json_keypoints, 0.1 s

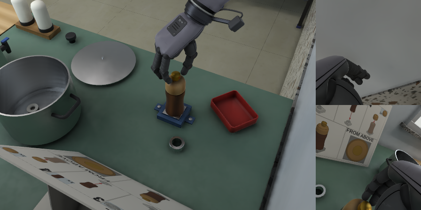R 370 -319 155, 0 0 -100, -81 -58 0, 28, tips 15 25 124, 22 68 126, 5 68 125, -11 40 66, -27 37 60. L 637 -18 204, 0 0 -100, -100 0 0, 96, tips 15 12 123, 26 -105 124, 5 -106 125, -16 -106 122, -40 -102 103. Base. Camera 411 -810 644, -11 62 -78, 99 15 -2
{"right": {"points": [369.7, -319.5, 274.8, 389.6, -305.5, 154.9, 350.3, -333.5, 154.8], "thumb": [15.2, 24.6, 124.1], "index": [22.3, 67.8, 125.6], "middle": [5.0, 68.0, 125.4], "ring": [-11.3, 39.9, 65.9], "little": [-27.0, 37.5, 59.5]}, "left": {"points": [636.9, -18.2, 323.8, 578.9, -18.2, 203.8, 694.9, -18.2, 203.8], "thumb": [15.0, 12.0, 123.1], "index": [25.9, -105.4, 124.4], "middle": [5.0, -106.2, 125.3], "ring": [-16.1, -106.3, 121.7], "little": [-39.7, -102.0, 103.2]}, "base": [0.0, 0.0, 0.000]}

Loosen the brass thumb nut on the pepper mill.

{"right": {"points": [370.3, -320.3, 274.8, 386.7, -308.8, 154.9, 354.5, -331.7, 154.8], "thumb": [15.2, 28.5, 124.1], "index": [21.4, 62.5, 125.6], "middle": [5.0, 63.5, 125.4], "ring": [-11.3, 39.9, 66.1], "little": [-27.0, 37.5, 59.6]}, "left": {"points": [636.9, -18.1, 323.9, 578.9, -18.1, 203.9, 694.9, -18.1, 203.9]}, "base": [0.0, 0.1, 0.000]}
